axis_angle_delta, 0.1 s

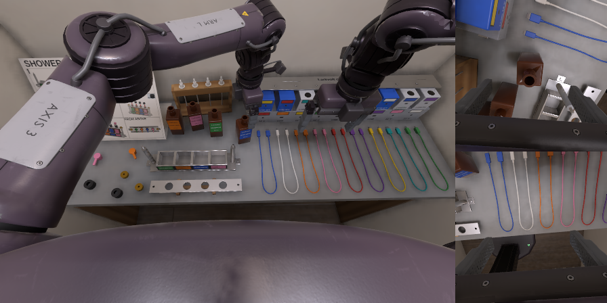R 414 -254 268, 0 0 -100, 0 -100 0, 110. L 549 -69 171, -1 0 -100, -97 -23 1, 110. Base. Camera 122 -3 678, 48 -1 -88, -1 -100 0

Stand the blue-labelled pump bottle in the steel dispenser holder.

right position: 0.0 0.0 -0.1; rotation: -0.97 0.24 -0.01 0.1
left position: 0.1 -0.1 -0.6; rotation: 0.12 0.12 0.99 0.5; gripper: 7.2
base: 0.0 0.0 0.0
